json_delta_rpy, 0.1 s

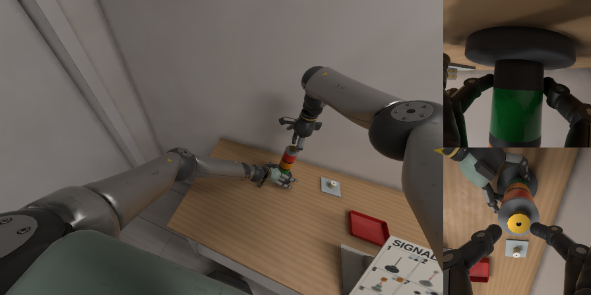R 705 -124 248, 1 -1 -100, 99 12 1, 32, tips 0 -27 144, 23 99 132, 0 23 146, -23 99 132. L 702 -120 42, 60 -57 -55, 69 72 0, 50, tips 0 36 145, 23 -81 144, 0 -32 146, -23 -78 145. Base. Camera 134 25 777, 64 21 -74, 31 -95 0

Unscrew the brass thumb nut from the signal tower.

{"right": {"position": {"x": 0.6, "y": 0.4, "z": -4.1}, "rotation": {"roll": 0.2, "pitch": 0.2, "yaw": -6.2}, "grip": 0.31}, "left": {"grip": 0.28}}
